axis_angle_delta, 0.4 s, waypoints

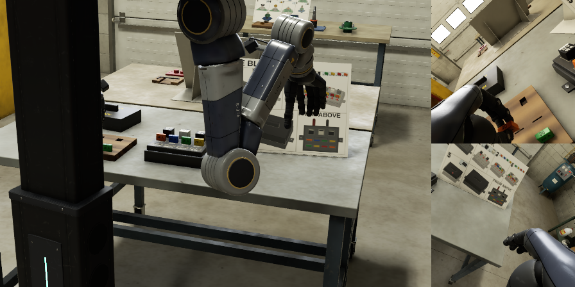R 334 -308 263, 0 0 -100, 100 0 0, 96, tips 15 -12 123, 21 106 124, 4 106 125, -13 107 122, -28 104 102. L 460 351 104, 18 3 -98, -97 -17 -19, 4, tips 15 -37 125, 25 -55 125, 7 -56 125, -10 -41 58, -21 -40 53. Base. Camera -966 -728 680, 85 41 -34, 44 -90 3

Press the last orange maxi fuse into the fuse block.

right position: 0.0 0.0 0.0; rotation: 0.77 0.64 0.01 0.1
left position: 2.5 -9.4 0.0; rotation: -0.31 0.95 -0.03 0.9; gripper: 0.0; thumb: 0.2 -1.8 -0.7; index: -0.3 0.9 -0.4; middle: -0.1 0.7 -0.4; ring: 0.0 -0.1 -0.2; little: 0.0 -0.1 -0.1
base: 0.0 0.0 0.0
